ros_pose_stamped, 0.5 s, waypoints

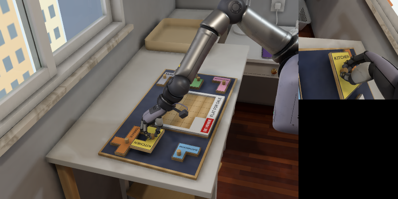R 504 95 68, 1 0 -100, 89 46 1, 8, tips 13 31 104, 20 51 105, 5 51 104, -8 32 52. Base. Camera 152 914 786, 33 -77 -54, -93 -35 -7
pose: {position: {x: 0.5037, y: 0.0950, z: 0.0677}, orientation: {x: 0.518, y: 0.855, z: 0.001, w: 0.004}}
gripper: {position: 0.0076}
thumb: {thumb_x: 0.0130, thumb_y: 0.0307, thumb_z: 0.1035}
index: {index_x: 0.0199, index_y: 0.0507, index_z: 0.1049}
middle: {middle_x: 0.0054, middle_y: 0.0512, middle_z: 0.1044}
ring: {ring_x: -0.0083, ring_y: 0.0319, ring_z: 0.0518}
base: {forward: 0.0000, left: 0.0000, turn_left: 0.000}

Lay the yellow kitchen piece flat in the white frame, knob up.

pose: {position: {x: 0.4874, y: 0.0248, z: 0.0877}, orientation: {x: 0.814, y: 0.581, z: 0.000, w: 0.016}}
gripper: {position: 0.0000}
thumb: {thumb_x: 0.0139, thumb_y: 0.0433, thumb_z: 0.0990}
index: {index_x: 0.0187, index_y: 0.0443, index_z: 0.1029}
middle: {middle_x: 0.0052, middle_y: 0.0462, middle_z: 0.1024}
ring: {ring_x: -0.0084, ring_y: 0.0318, ring_z: 0.0519}
base: {forward: -0.0004, left: -0.0001, turn_left: 0.000}
